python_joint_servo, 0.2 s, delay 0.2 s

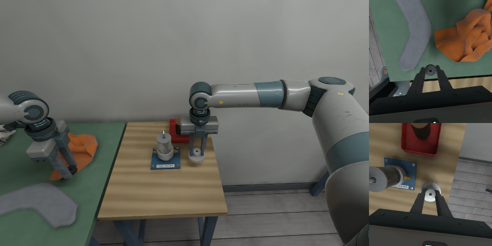R joints 84 50 -91 113 -96 86 -96, 553 -258 75, 0 0 -100, -34 -94 0, 31. L joints 108 32 -123 99 103 -65 133, 625 193 105, 0 0 -100, 96 -28 0, 36. Torso joints 682. Base. Head -22 39. Camera 135 -33 618, 71 -29 -64, -38 -93 0
right.servo_j([1.459, 0.864, -1.593, 1.974, -1.684, 1.496, -1.683])
right.gripper.move(0.031)
left.servo_j([1.891, 0.558, -2.151, 1.723, 1.794, -1.138, 2.328])
left.gripper.move(0.036)
torso.move(0.682)
base.move(0.000, 0.000, 0.000)
head.move(-0.386, 0.689)

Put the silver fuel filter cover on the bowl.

right.servo_j([1.629, 0.717, -1.529, 1.854, -1.509, 1.633, -1.658])
right.gripper.move(0.025)
left.servo_j([1.893, 0.558, -2.151, 1.724, 1.795, -1.139, 2.328])
left.gripper.move(0.026)
torso.move(0.681)
